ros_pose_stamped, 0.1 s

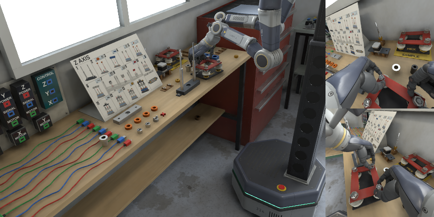R 462 51 79, -38 38 -85, 71 71 0, 9, tips 15 29 125, 16 63 125, 7 45 63, -10 43 56, -22 42 51. L 476 152 80, 21 -23 -95, -72 -69 0, 9, tips 15 -30 124, 15 -64 126, 6 -45 63, -10 -43 56, -22 -42 51. Base. Camera -336 1414 698, 56 -65 -51, -79 -61 -8
right_pose: {position: {x: 0.4618, y: 0.0507, z: 0.0791}, orientation: {x: -0.369, y: -0.887, z: -0.105, w: 0.257}}
right_gripper: {position: 0.0092}
right_thumb: {thumb_x: 0.0149, thumb_y: 0.0294, thumb_z: 0.1246}
right_index: {index_x: 0.0160, index_y: 0.0625, index_z: 0.1252}
right_middle: {middle_x: 0.0066, middle_y: 0.0447, middle_z: 0.0631}
right_ring: {ring_x: -0.0105, ring_y: 0.0427, ring_z: 0.0559}
right_little: {little_x: -0.0221, little_y: 0.0419, little_z: 0.0507}
left_pose: {position: {x: 0.4764, y: 0.1525, z: 0.0804}, orientation: {x: 0.908, y: -0.389, z: 0.144, w: 0.064}}
left_gripper: {position: 0.0092}
left_thumb: {thumb_x: 0.0146, thumb_y: -0.0301, thumb_z: 0.1241}
left_index: {index_x: 0.0154, index_y: -0.0640, index_z: 0.1256}
left_middle: {middle_x: 0.0065, middle_y: -0.0446, middle_z: 0.0628}
left_ring: {ring_x: -0.0099, ring_y: -0.0433, ring_z: 0.0556}
left_little: {little_x: -0.0219, little_y: -0.0419, little_z: 0.0512}
base: {forward: 0.0000, left: 0.0000, turn_left: 0.000}

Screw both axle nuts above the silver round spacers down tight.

right_pose: {position: {x: 0.4638, y: 0.0507, z: 0.0794}, orientation: {x: -0.198, y: -0.941, z: -0.055, w: 0.268}}
right_gripper: {position: 0.0095}
right_thumb: {thumb_x: 0.0139, thumb_y: 0.0299, thumb_z: 0.1244}
right_index: {index_x: 0.0159, index_y: 0.0628, index_z: 0.1253}
right_middle: {middle_x: 0.0066, middle_y: 0.0447, middle_z: 0.0630}
right_ring: {ring_x: -0.0107, ring_y: 0.0429, ring_z: 0.0556}
right_little: {little_x: -0.0217, little_y: 0.0419, little_z: 0.0506}
left_pose: {position: {x: 0.4773, y: 0.1523, z: 0.0809}, orientation: {x: 0.962, y: -0.223, z: 0.153, w: 0.038}}
left_gripper: {position: 0.0101}
left_thumb: {thumb_x: 0.0150, thumb_y: -0.0300, thumb_z: 0.1240}
left_index: {index_x: 0.0154, index_y: -0.0636, index_z: 0.1253}
left_middle: {middle_x: 0.0065, middle_y: -0.0446, middle_z: 0.0627}
left_ring: {ring_x: -0.0100, ring_y: -0.0436, ring_z: 0.0554}
left_little: {little_x: -0.0215, little_y: -0.0419, little_z: 0.0513}
base: {forward: 0.0001, left: -0.0001, turn_left: 0.000}
